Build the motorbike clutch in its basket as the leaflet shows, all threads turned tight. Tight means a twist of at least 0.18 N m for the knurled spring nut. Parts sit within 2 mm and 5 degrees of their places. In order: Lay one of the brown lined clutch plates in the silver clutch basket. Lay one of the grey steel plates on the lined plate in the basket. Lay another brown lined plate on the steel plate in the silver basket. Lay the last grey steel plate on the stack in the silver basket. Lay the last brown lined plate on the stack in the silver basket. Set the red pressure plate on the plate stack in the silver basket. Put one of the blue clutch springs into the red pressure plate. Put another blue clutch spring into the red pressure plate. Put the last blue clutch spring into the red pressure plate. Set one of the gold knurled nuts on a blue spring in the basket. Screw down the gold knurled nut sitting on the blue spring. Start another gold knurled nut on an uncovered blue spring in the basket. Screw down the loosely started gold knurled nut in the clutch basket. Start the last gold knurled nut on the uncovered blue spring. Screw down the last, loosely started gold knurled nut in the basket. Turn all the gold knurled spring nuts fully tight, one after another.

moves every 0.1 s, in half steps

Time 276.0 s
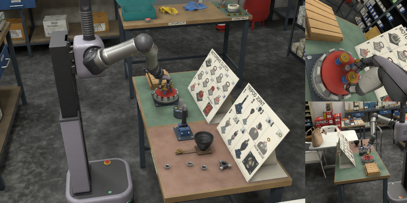C531 R511753714499600500580500560036t513515604i520563605m506564605r492534556e484654649

R498498501502352499500
R496500501500352500500
R496500499500352500500m500501501e512512542
R495500497498354501500
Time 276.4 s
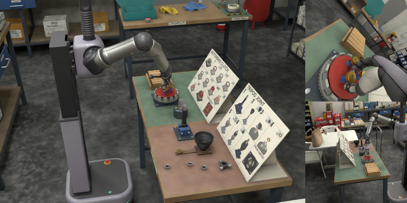C531 R511753714500600500499500600036t513515604i520563605m506564605r492534556e484653650

R495498497499354503500
R496498499499354503500
R494500500499354503500
R496498501498354501500
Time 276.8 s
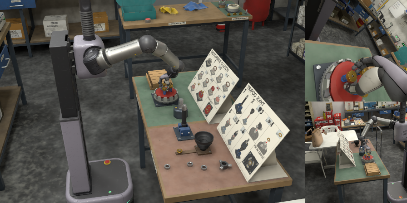C531 R511753714500600500426500567036t513515604i520563605m505563606r492534556e488661661

R496498501498354501500
R496498501499380503500
R496496501499424503500
hold
